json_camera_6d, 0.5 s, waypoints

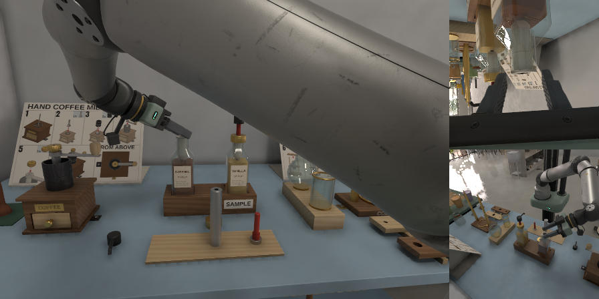R -113 -46 641, 67 38 64, -61 -21 77, 44. Base. Camera 337, 3 -97 -25
{"arm": {"position": [-0.113, -0.046, 0.641], "rotation": [-0.420, 0.903, -0.087, -0.607, -0.208, 0.767], "gripper": 0.044}, "base": [0.000, 0.000, 0.000]}

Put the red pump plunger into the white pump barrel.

{"arm": {"position": [-0.099, -0.050, 0.615], "rotation": [-0.639, 0.763, -0.098, -0.544, -0.359, 0.758], "gripper": 0.044}, "base": [0.000, 0.000, 0.000]}
